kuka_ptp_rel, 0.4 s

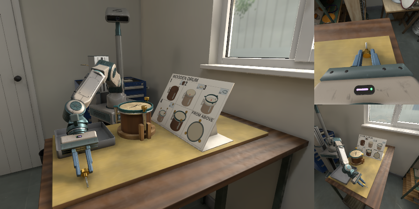R joints 42 63 -16 55 73 33 102, 669 -574 904, 72 -27 -64, -34 -94 1, 24. Torso joints 482. Base. Camera 1157 -791 1252, -63 72 -27, 75 66 0

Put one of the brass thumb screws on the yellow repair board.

PTP_REL {A1 0.33, A2 0.39, A3 0.76, A4 0.43, A5 0.61, A6 -0.64, A7 -1.33}
GRIP(13.3)
